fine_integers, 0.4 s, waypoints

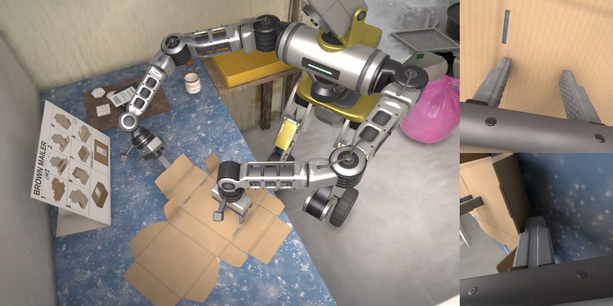R 507 -284 31, 1 73 -68, -1 -68 -73, 0. L 509 -30 14, 0 0 -100, 1 -100 0, 57. Base. Camera 887 305 975, -46 -40 -79, -60 80 -5
50708,-28431,3080,-23206,115,-27,0,50874,-3042,1415,-31402,-96,-76,5705,0,0,0

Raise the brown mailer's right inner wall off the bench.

50831,-23918,7354,-25595,14,32,29,50677,-3190,316,-31411,-47,-9,5802,-3,-7,-2
